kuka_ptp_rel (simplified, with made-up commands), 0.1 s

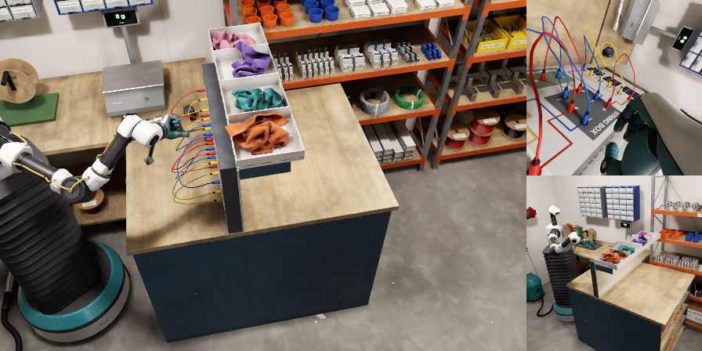R joints 40 69 86 88 -73 -111, 543 -573 418, 85 -33 -41, 21 93 -31, 7, tips 18 31 106, 18 63 108, 7 43 73, -10 40 64, -21 39 57. Torso joints 427. Base. Camera -225 -1795 1691, 46 49 -73, 71 -71 -3

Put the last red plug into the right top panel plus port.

PTP_REL {A1 -3.52, A2 3.66, A3 2.45, A4 5.26, A5 0.38, A6 -0.38}
GRIP(7.7)
SET_ring({ring_x 0.0, ring_y -0.3, ring_z 1.1})
